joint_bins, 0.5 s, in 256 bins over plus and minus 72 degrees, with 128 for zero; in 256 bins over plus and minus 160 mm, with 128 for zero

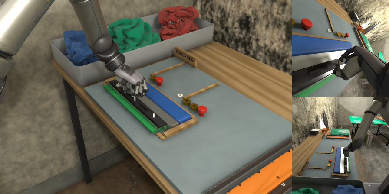R joints 134 -4 25 111 -80 -52 143, 472 -89 57, 0 0 -100, 56 -83 0, 6, tips 14 25 91, 15 50 92, 6 38 53, -9 36 47. Torso joints 747. Base. Camera 85 -756 582, 44 69 -57, 83 -55 -3

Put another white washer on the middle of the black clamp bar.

126 127 127 127 127 129 130 0 128 128 128 128 128 128 128 128 128 128 128 128 128 128 128 128
